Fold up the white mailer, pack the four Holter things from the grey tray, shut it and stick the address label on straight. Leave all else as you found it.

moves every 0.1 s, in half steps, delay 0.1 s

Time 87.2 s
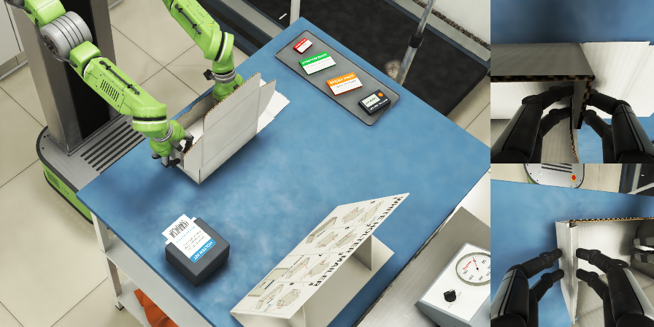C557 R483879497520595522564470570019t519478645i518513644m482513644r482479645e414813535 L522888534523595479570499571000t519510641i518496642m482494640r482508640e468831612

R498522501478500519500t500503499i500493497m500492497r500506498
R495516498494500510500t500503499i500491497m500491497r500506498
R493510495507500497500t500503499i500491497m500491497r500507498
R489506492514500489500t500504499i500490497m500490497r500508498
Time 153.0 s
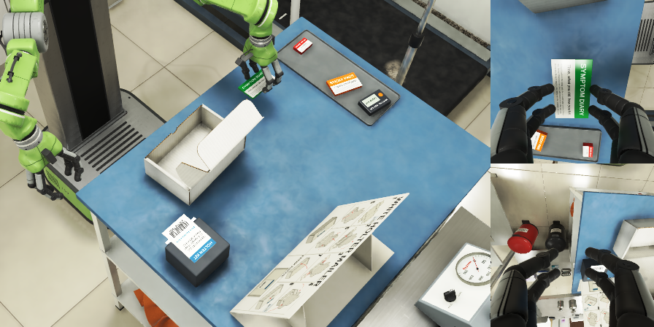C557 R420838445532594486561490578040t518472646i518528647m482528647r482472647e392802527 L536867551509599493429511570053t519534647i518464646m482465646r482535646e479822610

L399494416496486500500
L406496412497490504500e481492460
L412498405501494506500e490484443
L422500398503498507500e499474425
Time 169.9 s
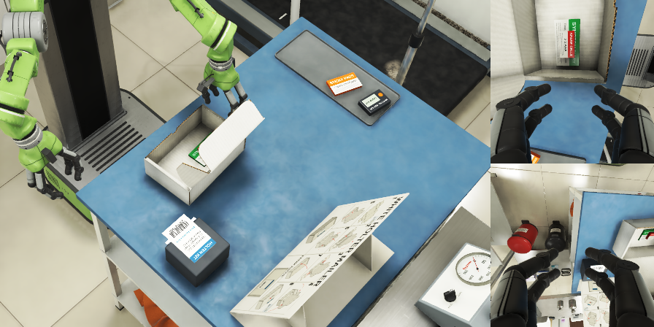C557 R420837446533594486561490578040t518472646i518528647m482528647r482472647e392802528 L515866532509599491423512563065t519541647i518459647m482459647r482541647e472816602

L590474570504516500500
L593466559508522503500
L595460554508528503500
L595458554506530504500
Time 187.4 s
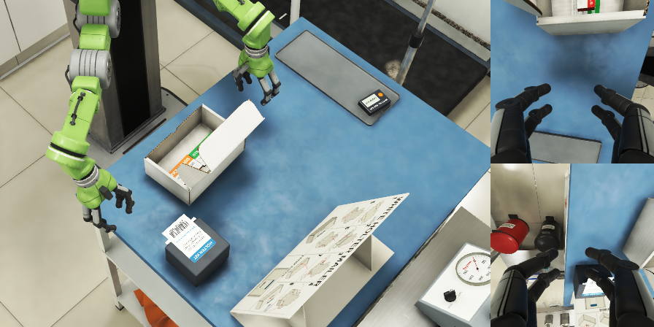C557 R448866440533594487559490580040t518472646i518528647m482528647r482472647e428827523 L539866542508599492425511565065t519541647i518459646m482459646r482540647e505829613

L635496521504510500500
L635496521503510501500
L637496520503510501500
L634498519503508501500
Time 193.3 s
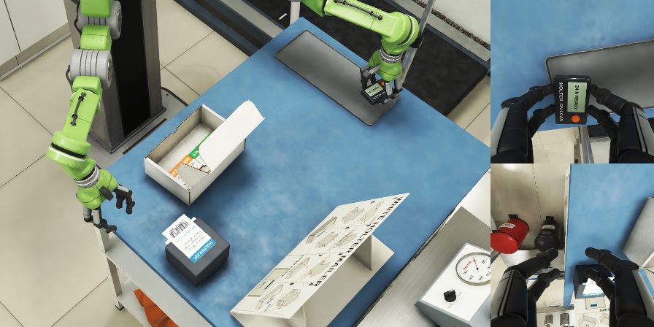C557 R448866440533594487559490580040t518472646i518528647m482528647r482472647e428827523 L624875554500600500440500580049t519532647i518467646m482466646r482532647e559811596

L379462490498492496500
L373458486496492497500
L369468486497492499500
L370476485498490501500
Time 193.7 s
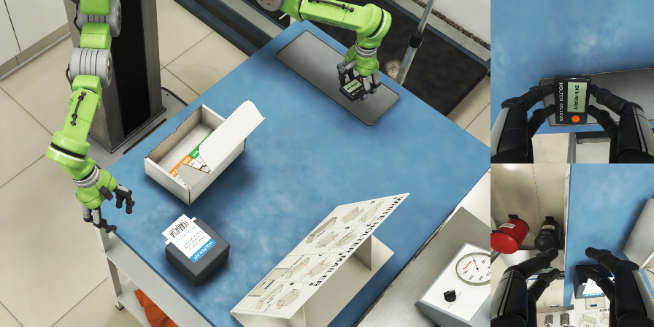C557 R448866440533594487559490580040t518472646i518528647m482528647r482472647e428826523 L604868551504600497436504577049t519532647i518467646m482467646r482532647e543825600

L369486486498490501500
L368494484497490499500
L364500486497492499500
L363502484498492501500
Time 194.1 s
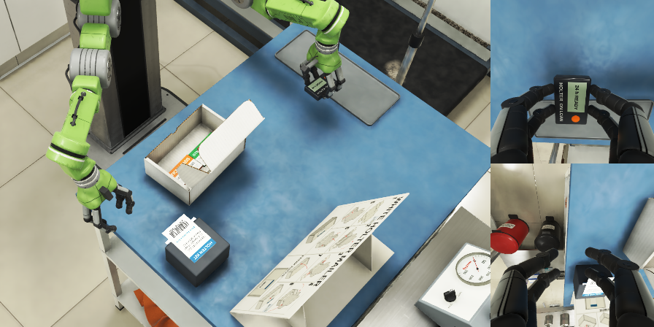C557 R448866440533594487559490580040t518472646i518528647m482528647r482472647e428826523 L577865547506600495431508572049t519532647i518467646m482467646r482532647e525829604

L364502486498490501500
R501498502 L366502485497490499500
L366502485497490499500e442510526
L364502486496490500500e448512521
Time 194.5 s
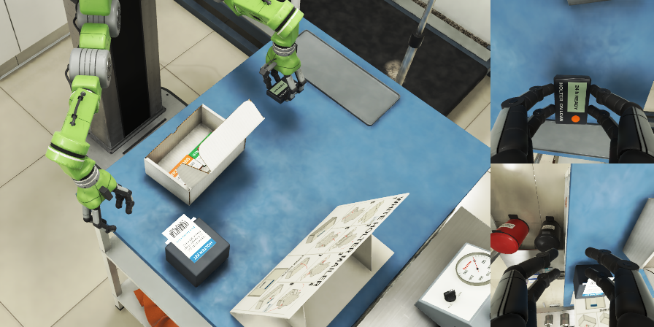C557 R448866440533594487559490580040t518472646i518528647m482528647r482472647e428826523 L550865544509599494427511567049t519532647i518467646m482467646r482532647e510830611

L370502479497492499500e458508509
L375502467498494501500e465498492
L387502446500494504500e475490463
L401502424503496505500e481482434
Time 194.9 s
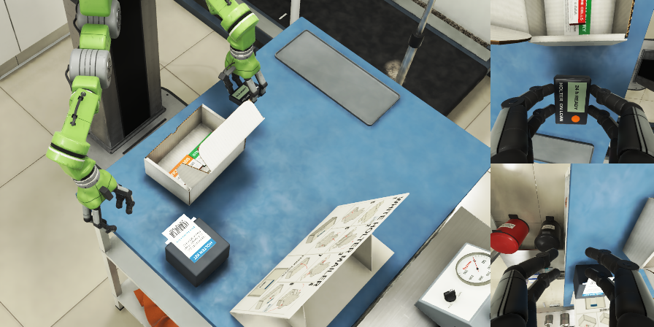C557 R448866440533594487559490580040t518472646i518528647m482528647r482472647e428827523 L524865538511599492423514563049t519532647i518467646m482467646r482532647e500832613

L414502406503498507500
L423500397504500509500
L429500395504500509500
L433498395503502507500
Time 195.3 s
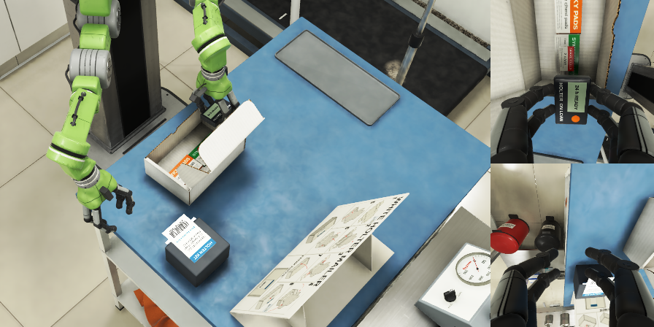C557 R448866440533594487559491580040t518472646i518528647m482528647r482472647e428827523 L506866520507600496422508562049t519532647i518467646m482467646r482532647e497827597

L435498394501502506500
L436498396501500506500
L444510412501500506500
L459530433498500505500
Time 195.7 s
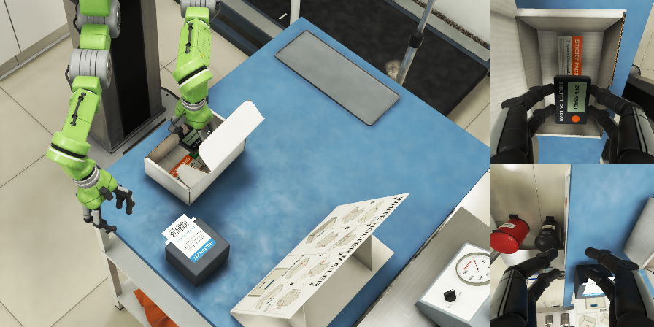C557 R448866440533594487559491580040t518472646i518528647m482528647r482472647e428827523 L493867498503600500422502562049t519532647i518467646m482467646r482532647e493816575

L475558461
L490576485496500502500
L498572501
L502552504
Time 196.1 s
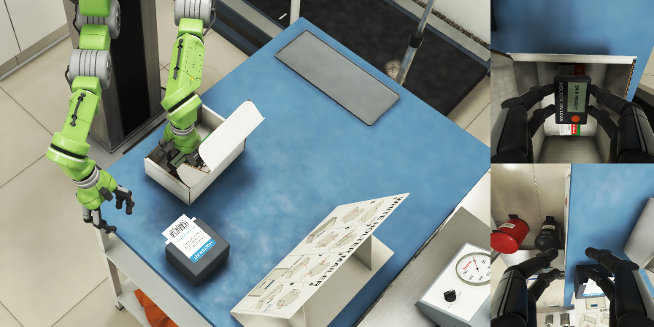C557 R448866440533594487559490580040t518472646i518528647m482528647r482472647e428827523 L487877488500600502421499562049t519532647i518467646m482467646r482532647e491814565

L499526503
Re500498496 L499510503e501520502
Le501514502
hold
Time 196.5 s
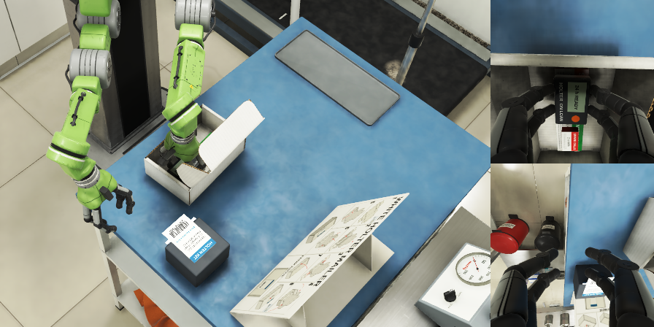C557 R448866440533594487559490580040t518472646i518528647m482528647r482472647e428827523 L487885488500600500422500562049t519532647i518467646m482467646r482532647e491818565

L502496504
hold
Lt500490498i500514497m500514497r500487497
L500498504t500498500i500503500m500503500r500497500
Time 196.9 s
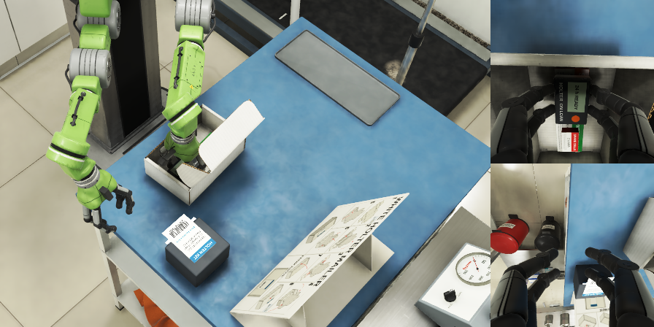C557 R448866440533594487559490580040t518472646i518528647m482528647r482472647e428826523 L487885488500600500422500562049t519532647i518467646m482466646r482532647e491819566

Lt500501500i500499500m500499500r500501500
Lt500501500i500499500m500499500r500501500
Lt500502500i500498500m500498500r500502500
Lt500502500i500498500m500498500r500502500
Lt500504500i500497500m500497500r500503500
Lr500503500
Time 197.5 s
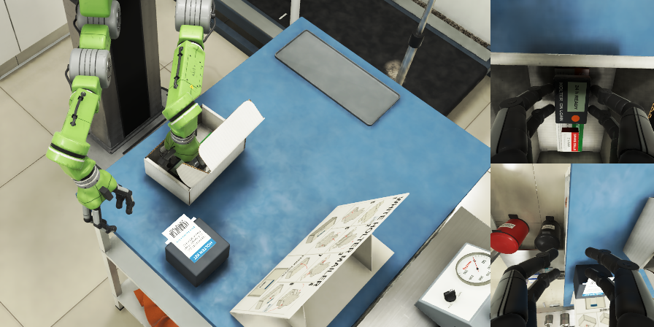C557 R448866440533594487559490580040t518472646i518528647m482528647r482472647e428826523 L487885488500600500422500562055t519535647i518464647m482464647r482535647e491819566

Li500499500m500499500
hold
L499492503
L499472503
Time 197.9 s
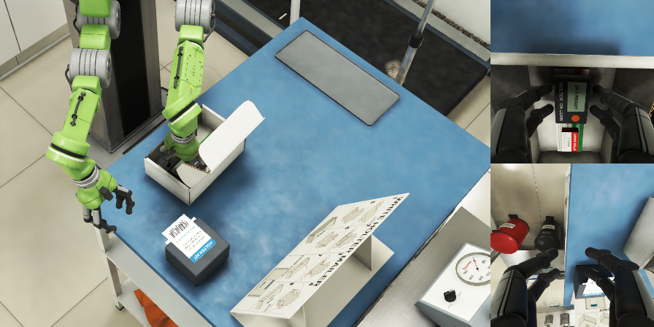C557 R448866440533594487559490580040t518472646i518528647m482528647r482472647e428826523 L487885488500600500422500562060t519538647i518462647m482462647r482537647e491819566

L500448504
L500434504
L505430511
L519436535
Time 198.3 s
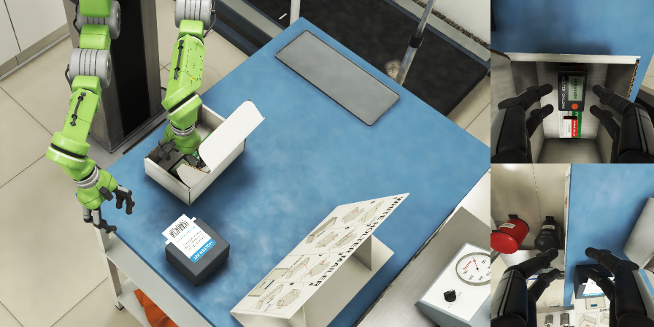C557 R448866440533594487559490580040t518472646i518528647m482528647r482472647e428826523 L487874488500600500422500562060t519538647i518462647m482462647r482537647e491815566

L539454566500502500500e520518550
L556476593e527542574
Re498508496 L568492612503504501500
L571502619
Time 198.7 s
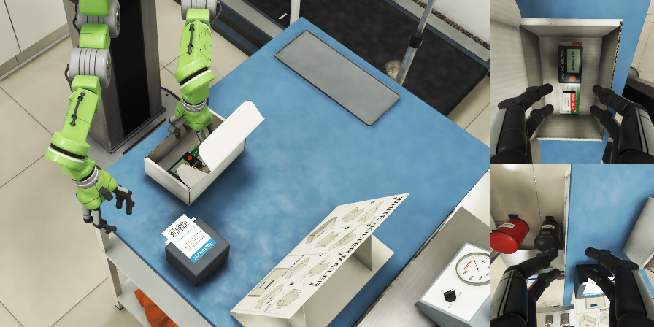C557 R448866440533594487559490580040t518472646i518528647m482528647r482472647e428826523 L495866502500600498422501563060t519538647i518462647m482462647r482537647e494818576

L572502616503504501500
L574500611503506501500
R504496509 L583504607503510501500
R524486526 L596504593503516501500
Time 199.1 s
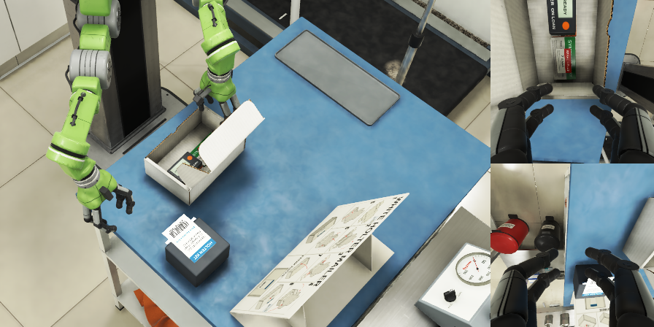C557 R448866440533594487559490580040t518472646i518528647m482528647r482472647e428827523 L510866525499600498425501566060t519538647i518462647m482462647r482537647e499825597

R544478545 L610504576503522501500e532514542
R553474554 L622502554501524502500e540514514
R553474554 L629502537501526502500e547508497
R552474552 L630500526499526503500e554494487
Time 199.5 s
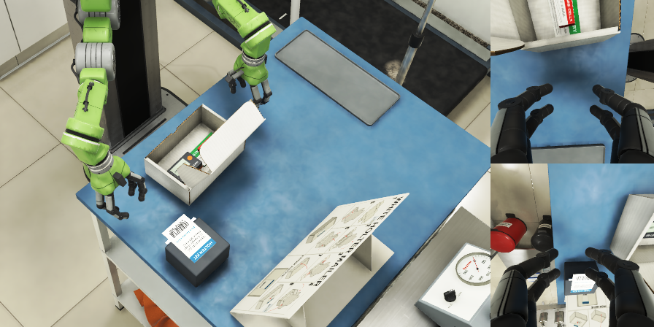C557 R457862449532594486559491580040t518472646i518528647m482528647r482472647e431828529 L533867538497600498435500576060t519538647i518462647m482462647r482537647e506829608

R545476547e508494521 L629500524499526503500e556480486
R526486530 L625502524498522501500e557476485
R509494514 L625500524498520501500e561476484
L624500522497518499500e566482481
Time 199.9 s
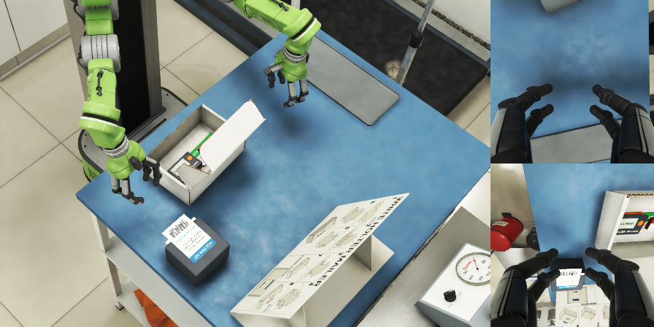C557 R464858456532594487559491580040t518472646i518528647m482528647r482472647e433828535 L559867543494600498449499586060t519538647i518462647m482462647r482537647e517826605

Re503532488 L624500522497518499500e573488480
Re503532488 L622502523497516499500e575490481
Re502512490 L624498522497516499500e582486480
L624500522497518499500
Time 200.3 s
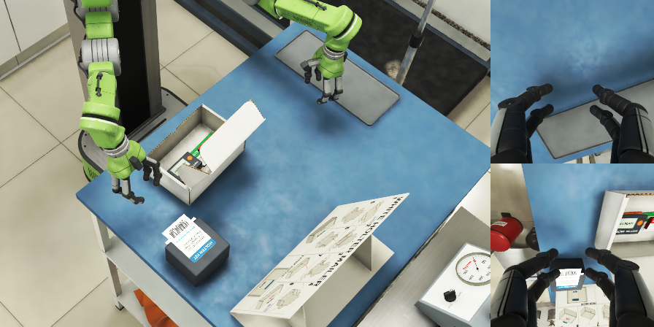C557 R464858456533594487559491580040t518472646i518528647m482528647r482472647e433830534 L584867547492600498460499592060t519538647i518462647m482462647r482537647e532822601

L622500523497518499500
L621498521497516499500
L610498520497514499500
L564498513
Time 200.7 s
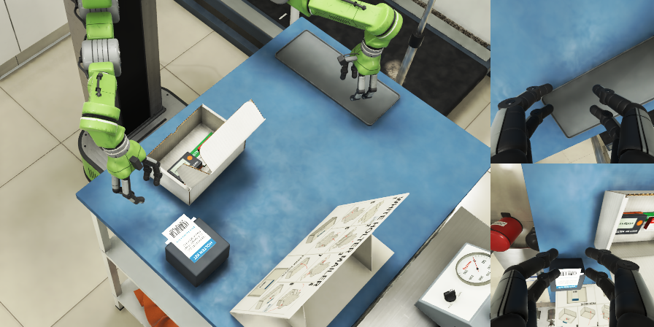C557 R464858456533594487559490580040t518472646i518528647m482528647r482472647e433830534 L609867552490599498472499596060t519538647i518462647m482462647r482537647e550816598

L522498505498504496500
hold
hold
L496500502
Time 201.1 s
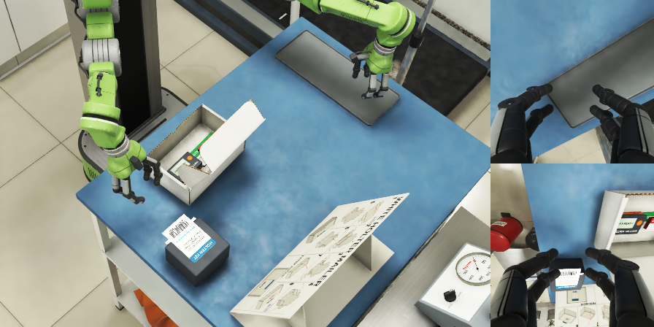C557 R464858456533594487559490580040t518472646i518528647m482528647r482472647e433830534 L614867552491600498475500597060t519538647i518462647m482462647r482537647e556812597

hold
R502500499
hold
hold
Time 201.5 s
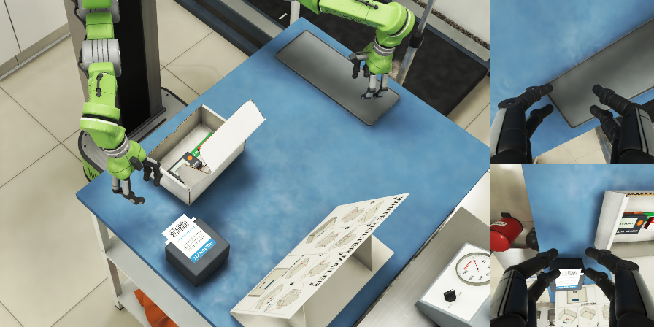C557 R464858456533594487559490580040t518472646i518528647m482528647r482472647e433830534 L614868552491600498475500597060t519538647i518462647m482462647r482537647e556812597

hold
L497496504
R499490503e501498497 L497488504e502492499
R499476503e501488497 L499476503e502482499
R499464503e501476497 L498466501e502472499
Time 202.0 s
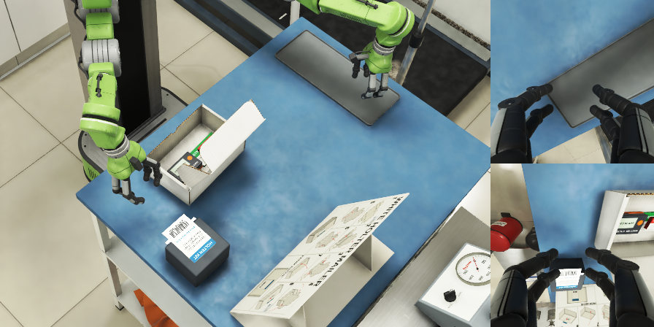C557 R464858456533594487559490580040t518472646i518528647m482528647r482472647e433830534 L614867553491600498475500597060t519538647i518462647m482462647r482537647e555812597

R499464503e501470497 L498464501e502468499
R499468503e502472499 L497468504e502468499
R498470501e502472499 L497470504e502470499
R498470501e500472500 L499470503e502470499
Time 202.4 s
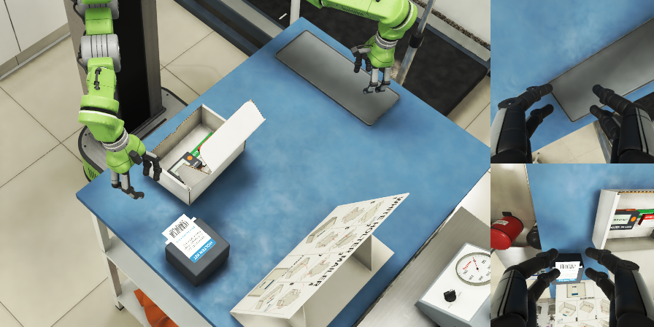C557 R464851456533594487559491580040t518472646i518528647m482528647r482472647e433825534 L614860552491600497475500597060t519538647i518462647m482462647r482537647e556806597

R499472503e500472500 L498472501e502470499
R499472503e500474500 L499472503e502470499
R499470503e500474500 L497470504e502472499
R499470503e502474499 L497470504e502472499
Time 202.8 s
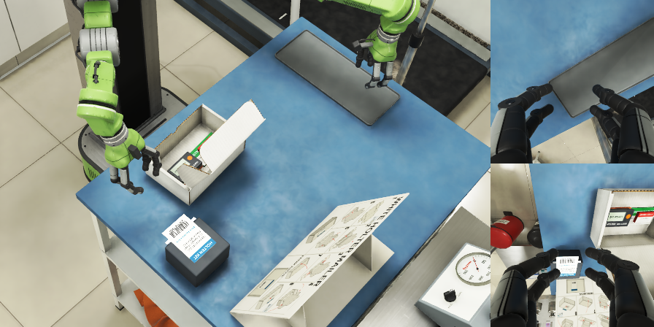C557 R464845456533594487559490580040t518472646i518528647m482528647r482472647e433819534 L614855552491600498475500597060t519538647i518462647m482462647r482537647e556800597

R499470503e500472500 L498468501e502470499
R498470501e502472499 L499470503e502470499
R498472501e500474500 L499472503e502472499
R499472503e500476500 L497474504e502472499
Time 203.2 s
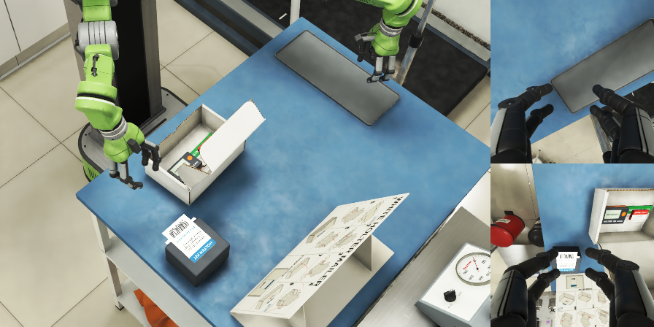C557 R464839456533594487559490580040t518472646i518528647m482528647r482472647e433813534 L614849552491600497475500597060t519538647i518462647m482462647r482537647e556795597

R499472503e500476500 L496472502e502472499
R499474503e500476500 L496474502e502472499
R499472503e502474499 L499472503e502472499
R499472503e502474499 L499472503e502472499
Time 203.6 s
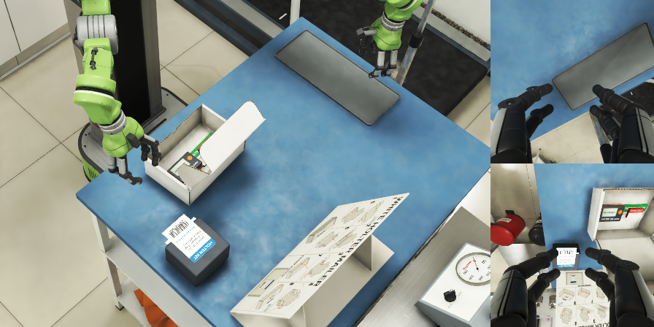C557 R464834456533594487559491580040t518472646i518528647m482528647r482472647e433807534 L614843552491600497475500597060t519538647i518462647m482462647r482537647e556789597

R498472501e502476499 L499472503e502472499
R498474501e502476499 L497474504e502474499
R499474503e500476500 L497474504e502474499
R499474503e500476500 L496472502e502474499
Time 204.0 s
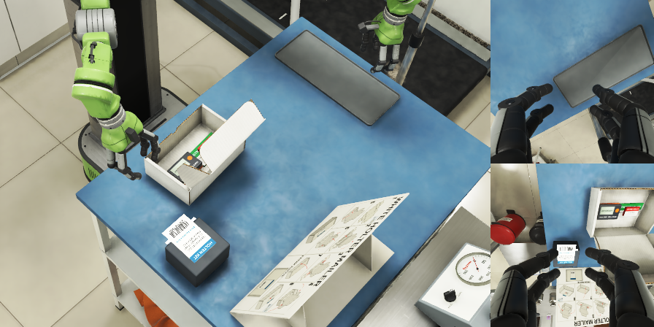C557 R464829456533594487559491580040t518472646i518528647m482528647r482472647e433802533 L614838552491600498475500597060t519538647i518462647m482462647r482537647e556784597

R499472503e502476499 L497474504e502474499
R499476503e500478500 L499476503e502474499
R499484503e501484502 L499486503e502480499
Re501492502 Le502488499
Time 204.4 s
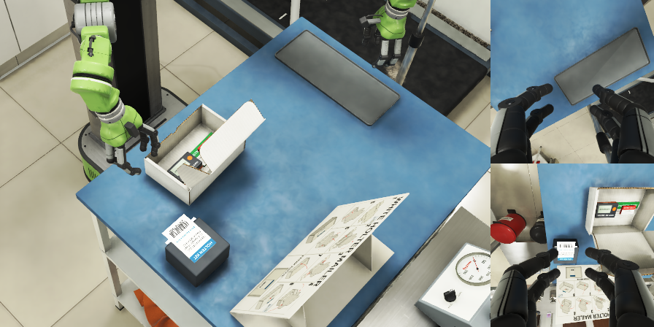C557 R464824456533594487559491580040t518472646i518528647m482528647r482472647e433797534 L614833552491600497475500597060t519538647i518462647m482462647r482537647e556779597

hold
hold
hold
hold
B499496501
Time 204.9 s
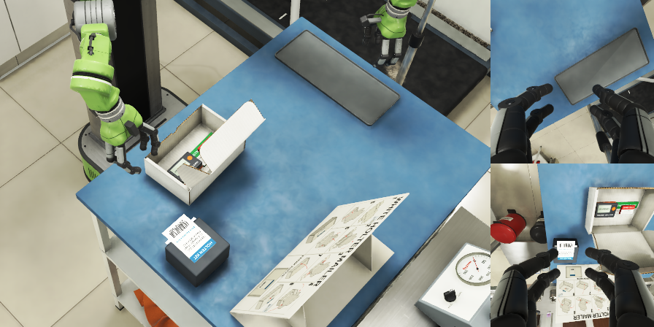C557 R464823456533594487559491580040t518472646i518528647m482528647r482472647e433796534 L614833552491600497475500597060t519538647i518462647m482462647r482537647e556778597

B496488502
B492477503
B489466504
R486502494 B486456505
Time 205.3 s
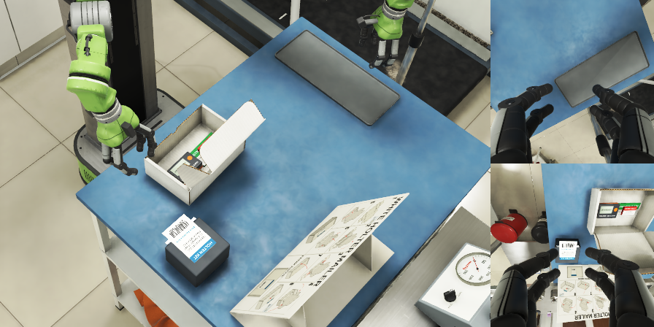C557 R461823454532594487559491580040t518472646i518528647m482528647r482472647e429796532 L611833551491600497474500597060t519538647i518462647m482462647r482537647e551778595

B484449506
B481443506
B481440507
B480438508
